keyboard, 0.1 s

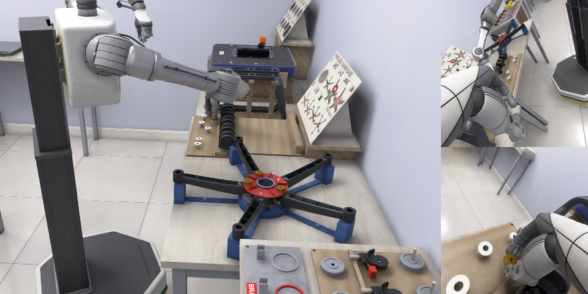R -11 782 1825, 1 100 0, -48 0 88, 17, tips 16 33 135, 27 66 136, 7 66 135, -10 44 66. L -361 528 2120, 0 100 0, -54 0 84, 4, tips 17 -36 122, 19 -66 124, 7 -47 80, -11 -43 71. Base. Camera 1620, 2 46 89, 100 -4 0

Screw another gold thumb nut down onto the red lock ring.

R> d1 r21 s3 q1 x15 thumb 0 1 -1 ring 0 1 -2 L> x1
